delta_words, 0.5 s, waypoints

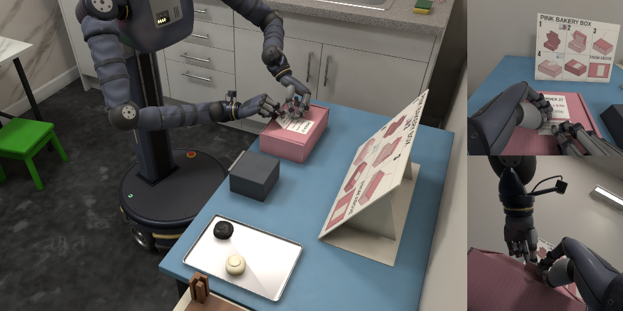R 132 791 1151, 89 42 -19, 39 -90 -19, 0, tips 17 35 124, 23 47 125, 6 47 125, -10 43 56, -22 42 51. L 180 797 1152, -15 74 -66, -97 1 23, 0, tips 16 -41 124, 23 -50 125, 6 -48 124, -10 -41 60, -22 -40 55. Base. Camera 890, -2 64 77, 100 3 0

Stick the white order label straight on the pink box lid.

R right 0 open 10t499492500i501511501m500511501r500500501l501499501 L left 1 down 5 tipaway 0t500496499i499502499m500499501r500500500l501500500 B500500500
